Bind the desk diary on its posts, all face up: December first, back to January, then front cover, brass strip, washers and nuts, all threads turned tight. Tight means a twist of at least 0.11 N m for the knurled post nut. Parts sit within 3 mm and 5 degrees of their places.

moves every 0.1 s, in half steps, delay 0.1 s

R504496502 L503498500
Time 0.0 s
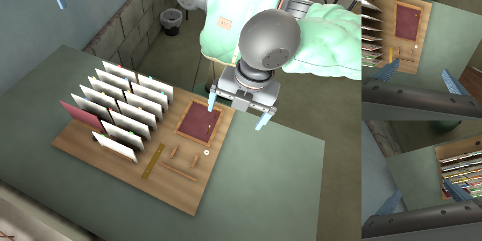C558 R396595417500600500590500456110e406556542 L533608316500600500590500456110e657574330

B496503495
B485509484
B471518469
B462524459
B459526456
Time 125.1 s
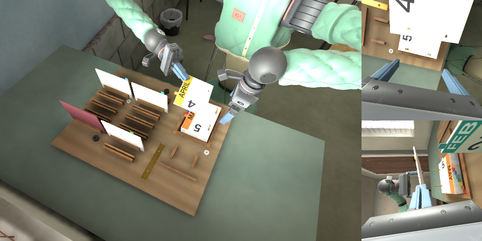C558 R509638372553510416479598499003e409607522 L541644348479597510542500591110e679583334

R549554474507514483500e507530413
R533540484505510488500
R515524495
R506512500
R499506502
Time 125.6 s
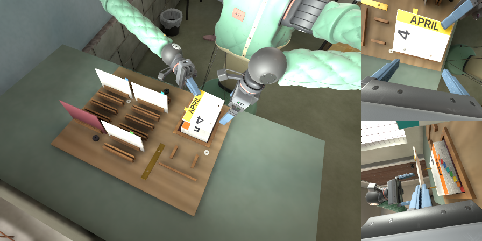C558 R518650367545509411490599505003e411611504 L541644348479597510542500591110e679582333

R499504502
hold
R500498503
hold
R502496501498500499500
R502496501
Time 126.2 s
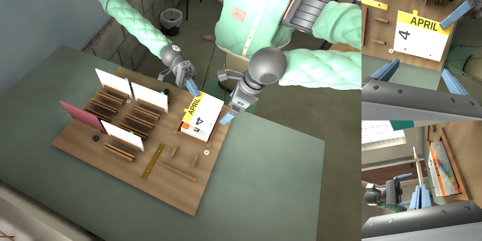C558 R518651367545509411490599505003e410613504 L541644348478597510542500591110e679582333

hold
hold
hold
R499498504
hold
hold
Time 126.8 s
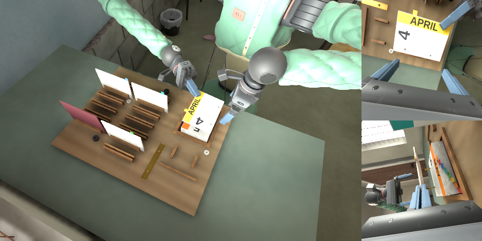C558 R518651367545509411491599505003e410614505 L541644348478597510542500591110e679582333

hold
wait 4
R499500502
R499502502
R500506503
R500508503
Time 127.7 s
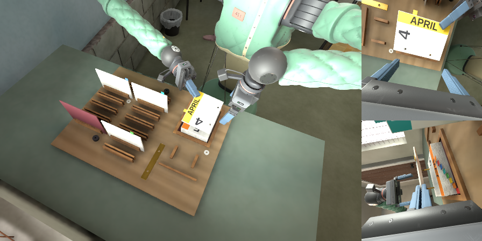C558 R517652367545508411491599505003e410615505 L541644348478597510542500591110e679582333

R500508503
R500508503
R502508501
R502508501
R502508501
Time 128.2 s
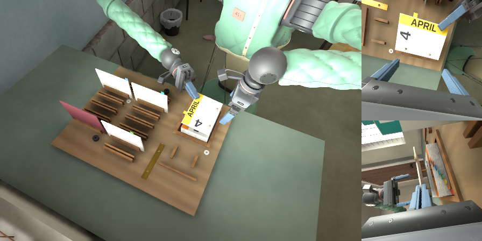C558 R517655367545509411491599505003e410617505 L541644348478597510542500591110e679582333

R500506503502500504500
R502504501503500508500
R504500501505498512500
R504500501507500517500
R503500503507500514500
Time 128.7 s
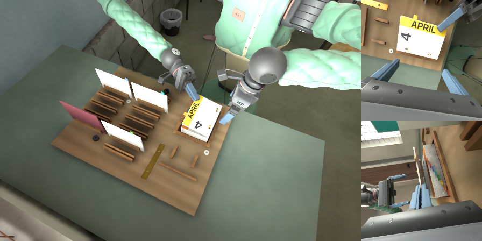C558 R518657367544515412482598508003e411609502 L541644348479597510542500591110e679582333

R502498501
hold
hold
hold
R500496503500500500513
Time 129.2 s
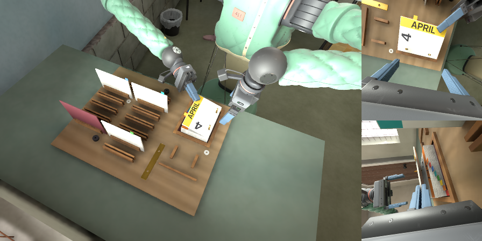C558 R518657366544518412480597510003e412605501 L541644348479597510542500591110e679582333

hold
hold
hold
hold
hold
R496496510
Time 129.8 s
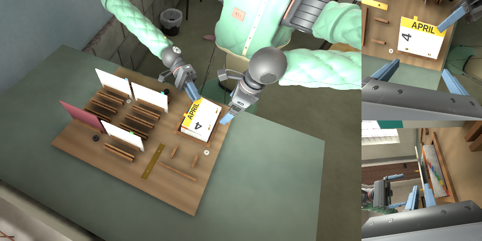C558 R518657366544518412479597510016e412604501 L541644348478597510542500591110e679582333

R489494528e495506527
R477490547e491506553
R468484560499498502500e489508576
R465468557493492508503
R463446539488484516500
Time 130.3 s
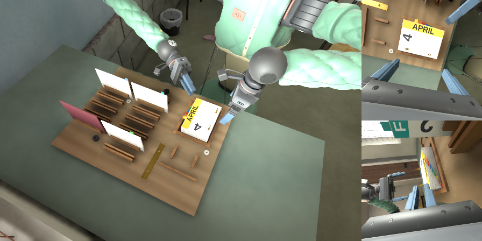C558 R512655377545518412478597509016e410604512 L541644348478597510542500591110e679582333

R463428524483476522506
R466424518482474527500
R466428515483474525500
R465430512483474525500
R462438507483476525504
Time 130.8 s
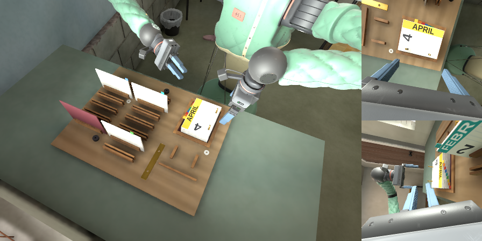C558 R502636382560517422456589486022e409611535 L541644348478597510542500591110e679583333

R462446501485476526500
R460454494485474526500
R459464486486474528500
R458474479489474528500
R459480471489474528500
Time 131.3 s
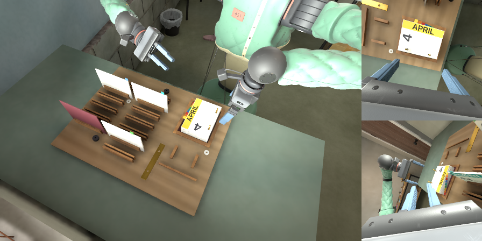C558 R491626381571524434443574466026e408619536 L541644348479597510542500591110e679583333

R457492465489476528503
R455500458491476529500
R452508452492476530500
R450510448491476532500e505494419
R450512448491476532500e506488423
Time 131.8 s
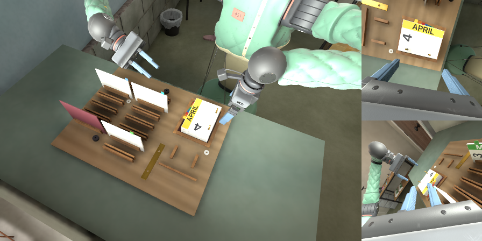C558 R478626370576538448436554446029e408620522 L541644348479597510542500591110e679582333

R450510448491476532500
R448510447492478533500
R447512448494478532500
R447512448492476530500
R447512448491476532500
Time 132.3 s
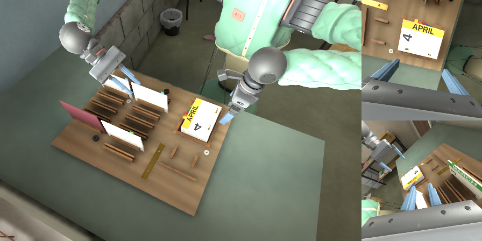C558 R464630355573557461438531428029e410617503 L541644348479597510542500591110e679583334

R447510448491478532500e523482414
R446510447492478533500e526478419
R447510448492478530500e529480416
R449512449492478530500e530486417
R456508459493482526500
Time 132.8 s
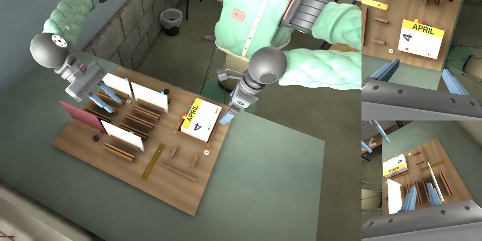C558 R449634341562573471450509414029e416612484 L541644348479597510542500591110e679582334

R468504469496486520500
R479502484497492513500
R491498495
hold
hold
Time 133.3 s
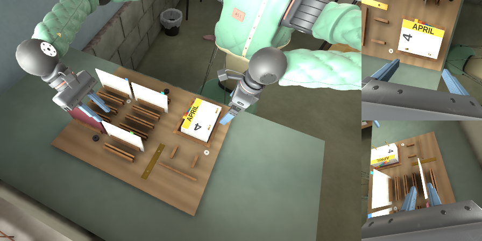C558 R443635335555579474457500410029e420609475 L541644348478597510542500591110e679582334

hold
R502512501
R502528501
R500544503
R497550503
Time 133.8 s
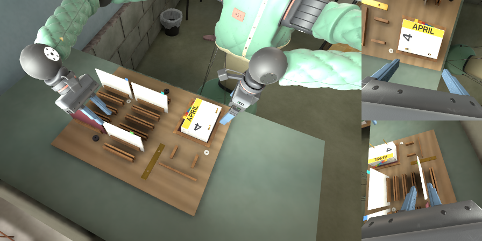C558 R443639334555579474457500410029e419611475 L541644348478597510542500591110e679582334

R499548502
R500536503
R500514503
R500502503
hold
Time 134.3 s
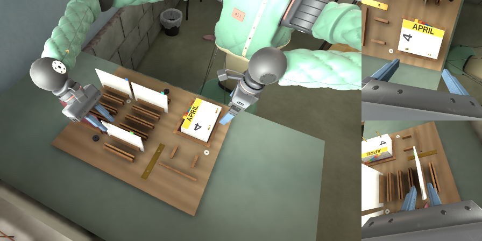C558 R443649334555579474457500410029e419616475 L541644348478597510542500591110e679582334

R500498503500500500471
R500498503
hold
hold
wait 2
R500478503
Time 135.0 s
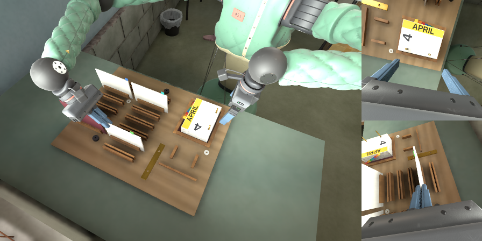C558 R443649334555579474457500410003e419616475 L541644348478597510542500591110e679582334

R500454503
R503428503500502497500e510474485
R503410503501506493500e512468481
R505394504503510487500e513466477
R510388506506512484500
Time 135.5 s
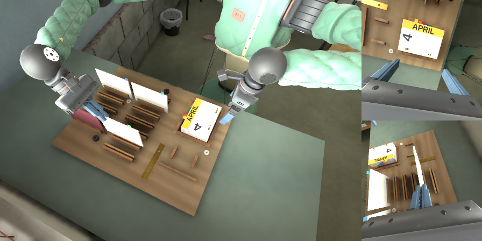C558 R443636334556578473455502411003e419610475 L541644348479597510542500591110e679583334

R519396514507516480500
R530406521508522475500
R539434529509524471500
R543460533509524471500
R549488535509524471500e483522538
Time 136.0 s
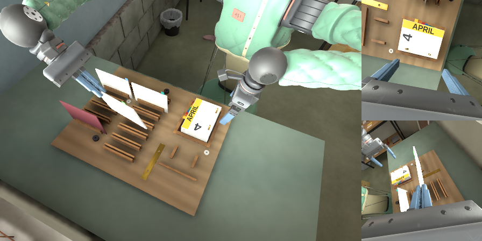C558 R449611338566568468443518420003e419603479 L541644348478597510542500591110e679583334

R551502539509524468500e480526544
R552512541509524468500
R552516538509524471500
R552518538509524471500
R552516538510524471500
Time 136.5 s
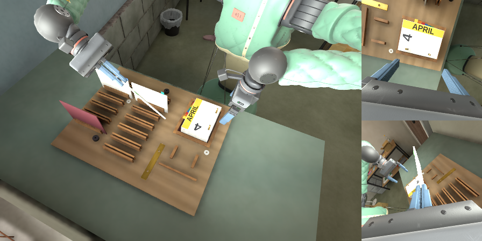C558 R464613348574551457434544439003e412610498 L541644348478597510542500591110e679582334

R552518541511524470500
R551516539509522471500
R554518539511524470500
R552516538509524471500e493518544
R552516538509524471500e494514543
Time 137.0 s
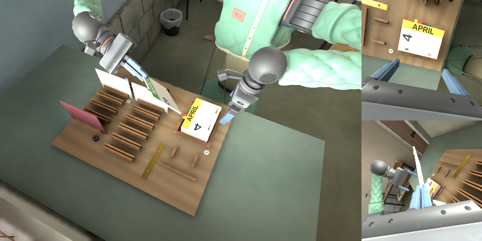C558 R478618358575535444438567459003e409616513 L541644348478597510542500591110e679583334

R549516538509522471500e495514539
R549516538509522471500
R551518539511524470500
R552520535509524471500
R553524531509524471500
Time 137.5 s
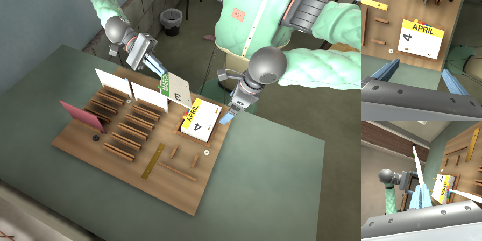C558 R489623367569523432450583477003e408616523 L541644348479597510542500591110e679582334

R554530523511524472500
R558538516511524472500
R561548506509522471500
R564556497509522471500
R563564486510522474500
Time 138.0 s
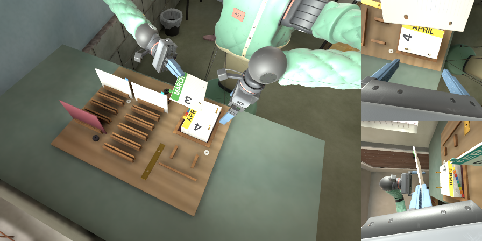C558 R504633372557512419471596494003e409609524 L541644348479597510542500591110e679582333

R560566478510520477500
R548556479507516483500
R533538484504510490500
R515522492501504496500
R506514500
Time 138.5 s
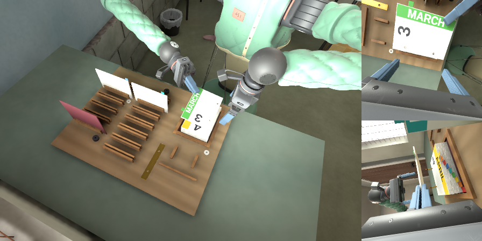C558 R517648367546509411490599505003e410610506 L541644348479597510542500591110e678582333

R499508504
R499504504
hold
hold
hold
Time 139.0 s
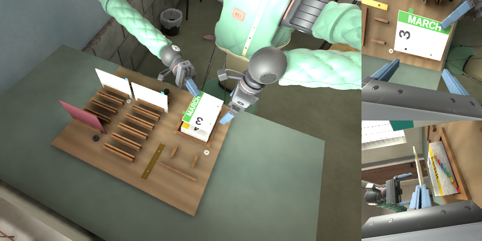C558 R518651367546509411490599505003e410613505 L541644348478597510542500591110e679582334

R500498500498502499500
hold
R500502500
R500506500
R502508501
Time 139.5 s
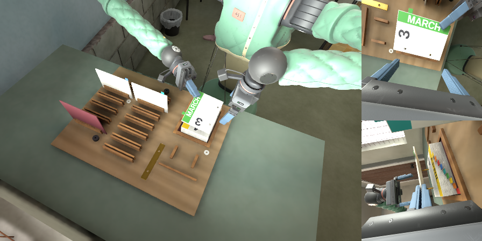C558 R518652366545508411491599505003e410614504 L541644348478597510542500591110e679582333

R500508503
R500510503
R502510501
R502508501
R500508503
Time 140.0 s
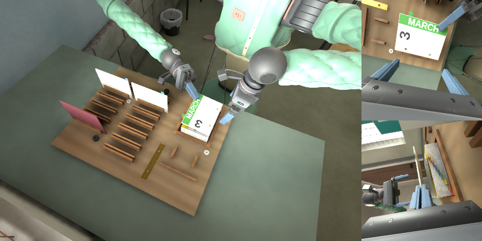C558 R518655366545508411491599504003e410617504 L541644348478597510542500591110e679582333

R500508503502500504500
R502506501506500511500
R500496503500500500500
hold
hold
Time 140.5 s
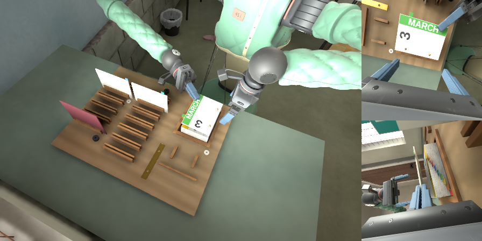C558 R518656366545507411492600504003e410620505 L541644348479597510542500591110e679583333

hold
R502496501
hold
R502494501
R500490503
R500488503
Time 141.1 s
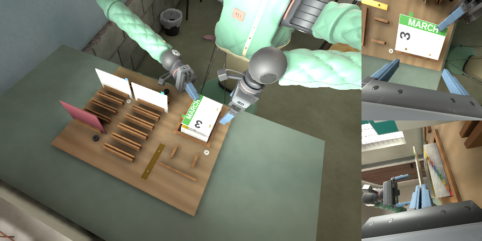C558 R518656366545507411491600504003e410619504 L541644348478597510542500591110e679582333

R502488501
R502490501
hold
hold
hold
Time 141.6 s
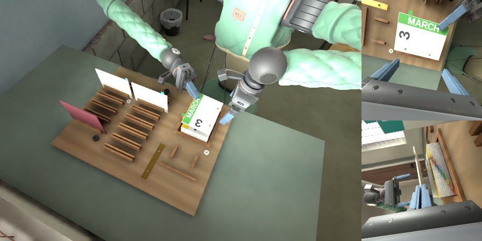C558 R518654366545507411491600504003e410618504 L541644348478597510542500591110e679582333

R500496503
hold
R500496506502500501500
R502502504
R500506503
R499510502
R500508503500500503500
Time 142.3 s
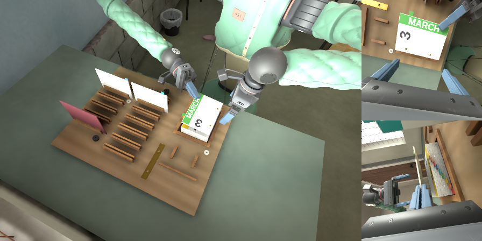C558 R518655367545508411491599505003e410618505 L541644348478597510542500591110e679582333

R502506501503500508500
R503504500507500514500
R504504501511500518500
R502492501497500497500
hold
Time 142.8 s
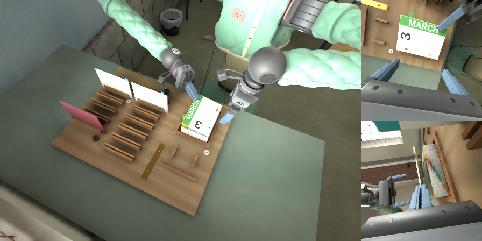C558 R518657367544514411484598508003e411610502 L541644348479597510542500591110e679582333

hold
R497494503
hold
hold
R500492503
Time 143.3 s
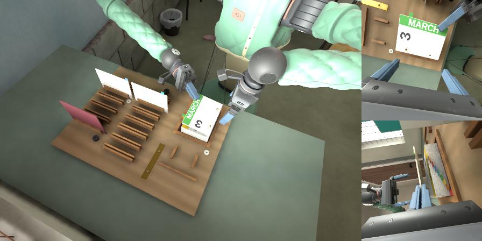C558 R518655366545509411488599504003e410617504 L541644348479597510542500591110e679582333

R500486503
R500484503
R500486503
hold
hold
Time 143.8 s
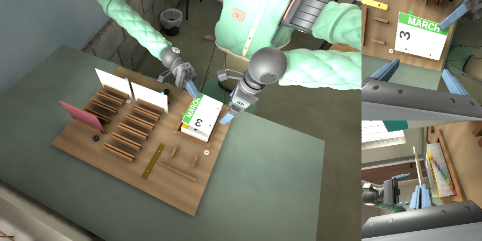C558 R518653367545509411488599504003e410615504 L541644348478597510542500591110e679582334

hold
R499496502500500497500
R499498502
R497500503500502497500
R497504503
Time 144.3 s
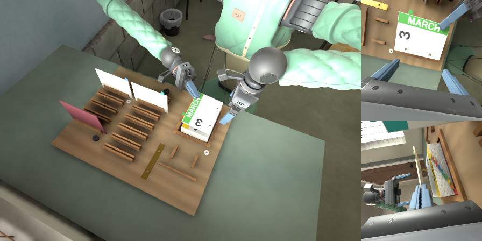C558 R518653366545509411490599505003e410616505 L541644348478597510542500591110e679582333

R499508502498500499500
R499510502
R500508503502500504500
R500504503505502510500
R503504503508502515500e508430475
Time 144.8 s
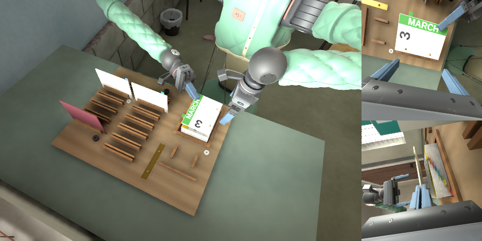C558 R517655366545508411491599504003e410620505 L541644348479597510542500591110e679582333

R502506501508500518500
R502498501498500496500
hold
hold
hold
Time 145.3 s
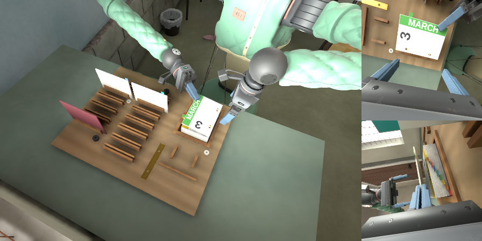C558 R518656366545510411489599506003e410617504 L541644348478597510542500591110e679582333

R500496503
hold
hold
R500490503
R500486503
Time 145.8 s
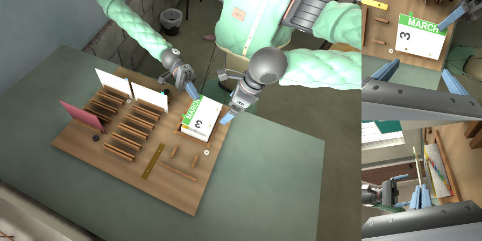C558 R518655366545509411489599505003e410617504 L541644348478597510542500591110e679582333

R500484503
R500486503
hold
hold
hold
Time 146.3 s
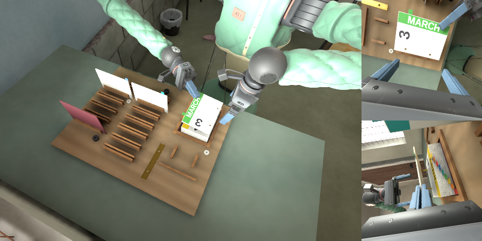C558 R518653366545509411489599505003e410615504 L541644348478597510542500591110e679582333

hold
R500498503
R502500504498500499500
R502504504
R500508503
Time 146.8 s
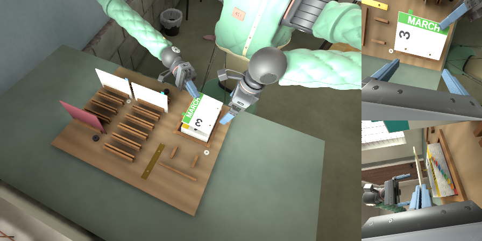C558 R518654367545509411490599505003e410617505 L541644348478597510542500591110e679582333

R502508501
R502510501
R500510503
R502506501502500501500
R502500501503500505500
